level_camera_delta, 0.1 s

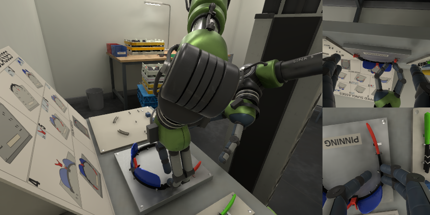R 34 283 267, 8 100 1, 46 -3 -89, 16, tips 0 -17 146, 12 16 146, -12 16 144. L 131 262 372, -77 57 -28, 38 6 -92, 126, tips 0 75 145, 12 -74 147, -12 -74 147. Base. Camera 313, 2 43 90, 100 -4 0

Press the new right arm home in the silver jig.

R500513506502500500501t500500500i500501501m500500504 L499500500500500500500
